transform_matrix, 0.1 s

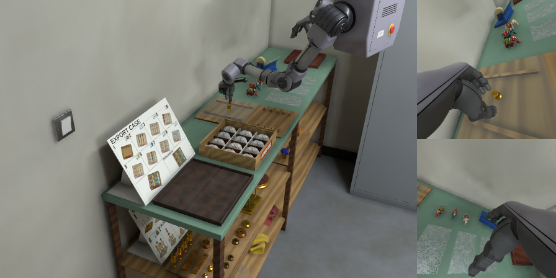R 508 -299 345, 0 0 -100, 100 0 0, 96, tips 15 -12 123, 26 105 124, 5 106 125, -16 106 122, -40 102 103. L 597 190 96, 0 -2 -100, -80 59 -1, 35, tips 15 -21 124, 23 -71 126, 5 -72 125, -11 -40 66, -27 -38 59. Base. Camera -817 1705 1081, 62 -59 -51, -69 -72 0
right matrix: 0.000 1.000 0.000 0.508 1.000 0.000 -0.002 -0.299 -0.002 0.000 -1.000 0.345; gripper: 0.096; thumb: 0.015 -0.012 0.123; index: 0.026 0.105 0.124; middle: 0.005 0.106 0.125; ring: -0.016 0.106 0.122; little: -0.040 0.102 0.103
left matrix: -0.594 -0.804 0.001 0.597 -0.804 0.594 -0.017 0.190 0.013 -0.011 -1.000 0.096; gripper: 0.035; thumb: 0.015 -0.021 0.124; index: 0.023 -0.071 0.126; middle: 0.005 -0.072 0.125; ring: -0.011 -0.040 0.066; little: -0.027 -0.038 0.059
base: 0.000 0.000 0.000

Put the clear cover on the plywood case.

right matrix: 0.000 1.000 0.000 0.507 1.000 0.000 0.000 -0.299 0.000 0.000 -1.000 0.345
left matrix: -0.573 -0.820 0.002 0.612 -0.820 0.573 -0.006 0.173 0.004 -0.005 -1.000 0.085; gripper: 0.031; thumb: 0.015 -0.022 0.124; index: 0.023 -0.070 0.126; middle: 0.005 -0.070 0.125; ring: -0.011 -0.039 0.066; little: -0.027 -0.038 0.060
